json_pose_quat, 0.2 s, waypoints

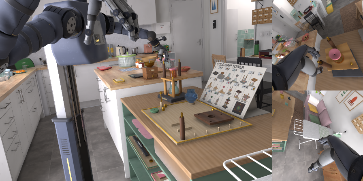R 374 -500 499, 0 0 -100, 100 0 0, 96, tips 15 -12 123, 21 106 124, 4 106 125, -13 107 122, -28 104 102. L 329 684 295, 1 1 -100, -49 -87 -2, 38, tips 14 -21 124, 24 -74 126, 6 -73 125, -10 -41 61, -22 -40 56. Base. Camera 564 -992 496, -27 93 -24, 96 25 -9
{"right": {"position": [0.374, -0.500, 0.499], "rotation": [0.000, -0.707, -0.707, 0.000], "gripper": 0.096, "thumb": [0.015, -0.012, 0.123], "index": [0.021, 0.106, 0.124], "middle": [0.004, 0.106, 0.125], "ring": [-0.013, 0.107, 0.122], "little": [-0.028, 0.104, 0.102]}, "left": {"position": [0.329, 0.684, 0.295], "rotation": [0.008, -0.968, 0.252, -0.002], "gripper": 0.038, "thumb": [0.014, -0.021, 0.124], "index": [0.024, -0.074, 0.126], "middle": [0.006, -0.073, 0.125], "ring": [-0.010, -0.041, 0.061], "little": [-0.022, -0.040, 0.056]}, "base": [0.000, 0.000, 0.000]}

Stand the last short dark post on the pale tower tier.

{"left": {"position": [0.334, 0.660, 0.322], "rotation": [0.007, -0.966, 0.259, -0.002], "gripper": 0.037, "thumb": [0.015, -0.020, 0.124], "ring": [-0.010, -0.041, 0.063], "little": [-0.022, -0.040, 0.058]}}
